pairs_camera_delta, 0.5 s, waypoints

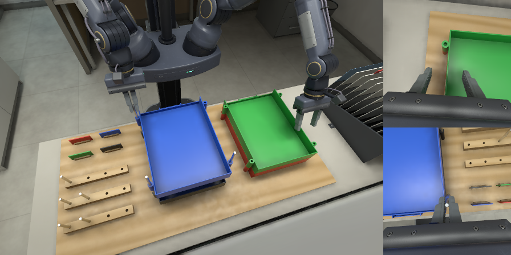R -193 -67 665, 7 78 62, -96 22 -16, 6. L 430 -10 750, 10 82 56, -96 23 -17, 60. Base. Camera 749, 3 -52 -85

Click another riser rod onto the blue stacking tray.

R: position x=+0 y=-2 z=-5 rotation rx=+0.5 ry=+0.6 rz=+0.6 grip=-6 | L: position x=+0 y=+1 z=+0 rotation rx=+0.2 ry=-0.2 rz=+0.0 | base forward=+0 left=+0 turn_left=+0.0
